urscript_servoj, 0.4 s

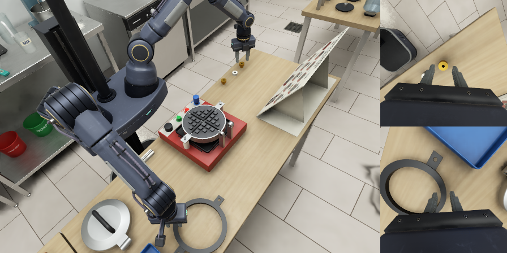R joints -10 59 -21 75 -2 47 50, 576 -215 877, 0 0 -100, -77 -64 0, 31. L joints 45 37 -24 82 7 45 74, 299 632 891, 0 0 -100, 64 77 0, 44. Torso joints 580. Base. Camera 848 -299 1692, -47 41 -78, 76 64 -12
servoj([-0.1685, 1.0234, -0.3749, 1.3144, -0.0380, 0.8224, 0.8671]) # right
rq_move(184) # right
servoj([0.7799, 0.6490, -0.4127, 1.4324, 0.1172, 0.7884, 1.2965]) # left
rq_move(154) # left
set_torso([0.580])
set_base([0.000, 0.000, 0.0000])

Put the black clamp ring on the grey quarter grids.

servoj([-0.1527, 1.0593, -0.3704, 1.3077, -0.0350, 0.7906, 0.8641]) # right
set_base([0.000, 0.000, 0.0001])
